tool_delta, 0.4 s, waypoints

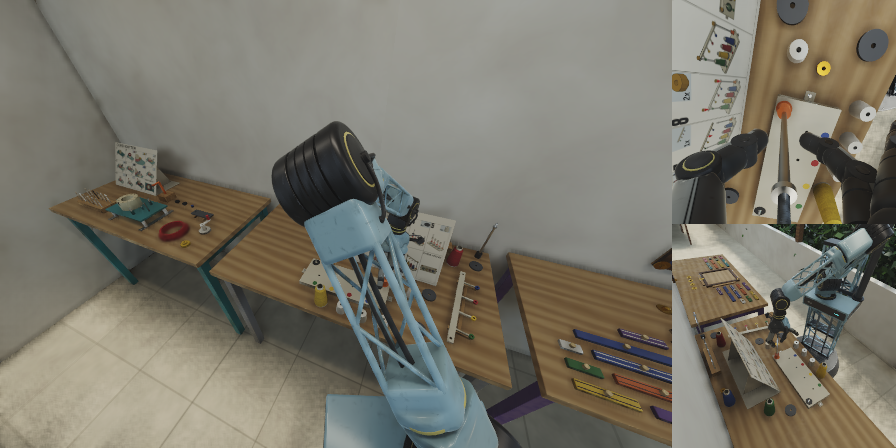R 211 689 592, -1 100 0, -20 0 -98, 37, tips 0 -31 176, 30 122 160, 0 29 178, -30 124 157. Base. Camera 827, 0 64 77, 100 0 0

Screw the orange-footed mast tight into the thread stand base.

R499500499498496459501t500500500i500502498m500500500r500500500 B500500500
